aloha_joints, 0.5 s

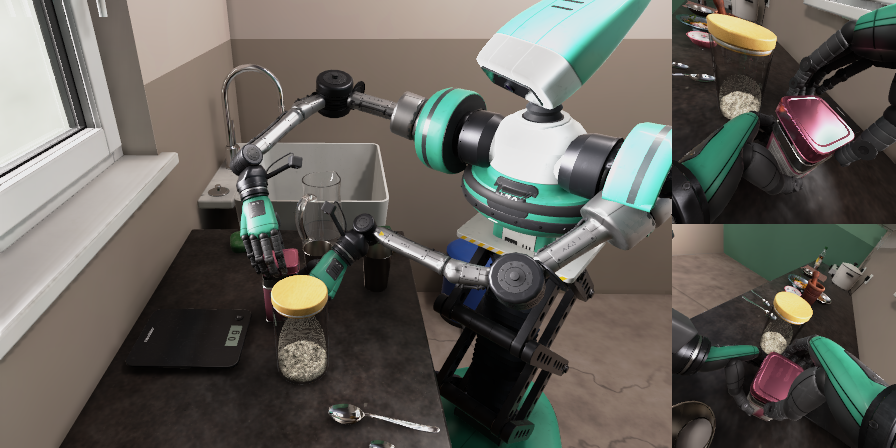R joints -43 110 37 93 144 -55 -51, 491 -305 943, -16 18 -97, 61 79 5, 76, tips 16 1 124, 21 92 125, 4 92 125, -12 90 121, -27 89 109. L joints 54 -20 -82 69 -12 -79 146, 481 -296 856, 45 -65 -61, -78 -62 8, 69, tips 15 -5 125, 21 -89 125, 4 -88 125, -13 -85 122, -28 -102 103. Torso joints 231. Camera 960 356 1466, -61 -63 -48, -72 69 0
[0.950, -0.341, -1.423, 1.199, -0.217, -1.370, 2.547, 0.72, 0.015, -0.005, 0.125, 0.021, -0.089, 0.125, 0.004, -0.088, 0.125, -0.013, -0.085, 0.122, -0.028, -0.102, 0.103, -0.743, 1.928, 0.649, 1.621, 2.505, -0.954, -0.893, 0.79, 0.016, 0.001, 0.124, 0.021, 0.092, 0.125, 0.004, 0.092, 0.125, -0.012, 0.090, 0.121, -0.027, 0.089, 0.109, 0.231]

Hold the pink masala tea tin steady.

[0.950, -0.342, -1.421, 1.198, -0.215, -1.369, 2.547, 0.57, 0.017, -0.038, 0.121, 0.020, -0.069, 0.124, 0.004, -0.076, 0.124, -0.012, -0.080, 0.121, -0.028, -0.105, 0.102, -0.712, 1.909, 0.627, 1.671, 2.420, -0.902, -0.891, 0.63, 0.017, 0.038, 0.121, 0.020, 0.071, 0.125, 0.004, 0.082, 0.125, -0.012, 0.085, 0.121, -0.027, 0.090, 0.109, 0.231]
